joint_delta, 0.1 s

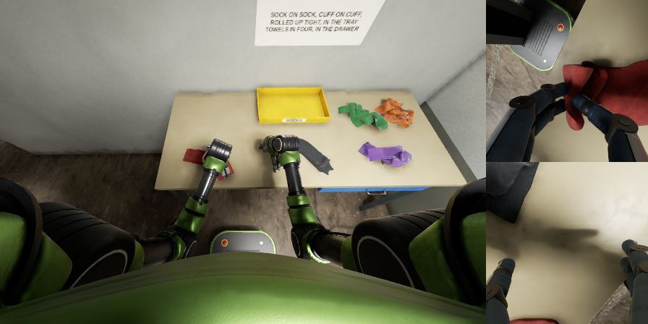R joints -8 1 103 16 -67 156, 524 -131 877, 0 0 -100, -86 -51 0, 126, tips 0 -75 145, 12 74 147, -12 74 147. L joints -21 -1 106 -17 -89 -136, 434 88 876, -25 -11 -96, 87 41 -27, 1, tips 0 13 146, 12 -5 148, -12 -5 147. Torso joints 688. Base. Head 0 63. Camera 96 0 1674, 45 0 -89, 0 -100 0

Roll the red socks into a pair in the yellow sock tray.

Rt500500500i500500500m500500500 L557558430590442452499t500473486i500522488m500519490 B500500500 E500500
